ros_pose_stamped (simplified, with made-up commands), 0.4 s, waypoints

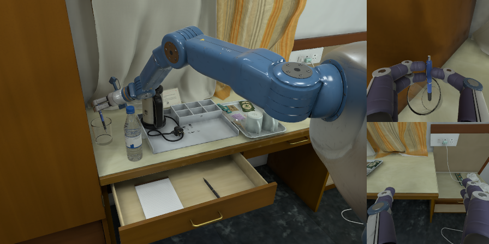R 598 -424 836, 89 28 -36, 31 -95 4, 126, tips 0 -75 146, 12 74 147, -12 74 147. L 623 742 828, 28 84 -48, 83 -46 -33, 7, tips 0 13 130, 12 -12 130, -12 -9 131. Camera -439 485 1384, 86 -7 -51, -8 -100 0
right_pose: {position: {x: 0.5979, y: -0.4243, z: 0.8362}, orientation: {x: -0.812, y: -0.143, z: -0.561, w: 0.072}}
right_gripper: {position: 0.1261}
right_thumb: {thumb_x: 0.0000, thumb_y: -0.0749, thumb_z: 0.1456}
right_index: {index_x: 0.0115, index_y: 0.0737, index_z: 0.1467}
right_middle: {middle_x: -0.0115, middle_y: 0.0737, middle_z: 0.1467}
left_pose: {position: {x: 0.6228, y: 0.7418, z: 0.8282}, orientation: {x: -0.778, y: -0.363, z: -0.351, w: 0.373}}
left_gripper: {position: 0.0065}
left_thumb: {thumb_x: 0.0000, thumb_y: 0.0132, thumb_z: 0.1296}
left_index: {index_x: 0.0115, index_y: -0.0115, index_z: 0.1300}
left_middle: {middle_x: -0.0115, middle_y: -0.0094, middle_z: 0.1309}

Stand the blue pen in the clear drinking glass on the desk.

right_pose: {position: {x: 0.5976, y: -0.4239, z: 0.8359}, orientation: {x: -0.812, y: -0.144, z: -0.561, w: 0.073}}
right_index: {index_x: 0.0115, index_y: 0.0736, index_z: 0.1468}
right_middle: {middle_x: -0.0115, middle_y: 0.0736, middle_z: 0.1468}
left_pose: {position: {x: 0.6204, y: 0.7412, z: 0.8030}, orientation: {x: -0.777, y: -0.369, z: -0.348, w: 0.374}}
left_gripper: {position: 0.0000}
left_thumb: {thumb_x: 0.0000, thumb_y: 0.0089, thumb_z: 0.1270}
left_index: {index_x: 0.0115, index_y: -0.0081, index_z: 0.1286}
left_middle: {middle_x: -0.0115, middle_y: -0.0051, middle_z: 0.1288}
